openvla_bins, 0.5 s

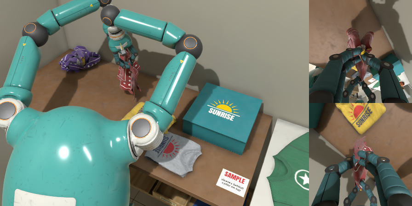R -113 -163 1166, 18 62 76, -93 37 -8, 0, tips 0 -13 145, 12 2 145, -12 1 147. L -147 -241 1252, 25 76 60, 93 -36 8, 0, tips 0 9 145, 12 -5 146, -12 -3 148. Base. Camera 897, 0 -74 -68

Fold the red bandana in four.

200 119 138 137 104 74 0 128 128 128 128 128 128 128 128 128 177 127 129 135 106 74 0 128 128 128 128 128 128 128 128 128 128 128 128
